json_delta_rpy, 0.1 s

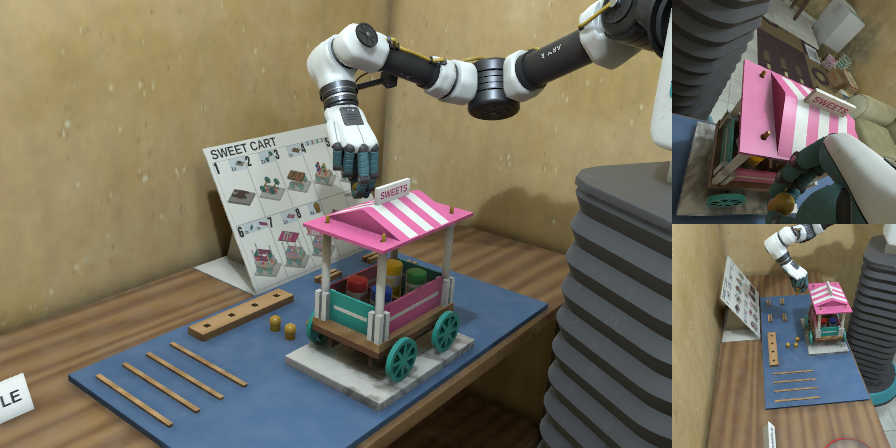R 372 -384 254, 1 0 -100, -4 100 0, 10, tips 15 36 124, 23 60 125, 6 61 125, -10 43 56, -22 42 51. Base. Camera 800 711 617, -32 -88 -34, -95 32 3

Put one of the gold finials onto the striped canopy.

{"arm": {"position": {"x": -8.3, "y": 14.6, "z": 14.5}, "rotation": {"roll": -0.1, "pitch": 0.0, "yaw": 2.7}, "grip": 0.00}}
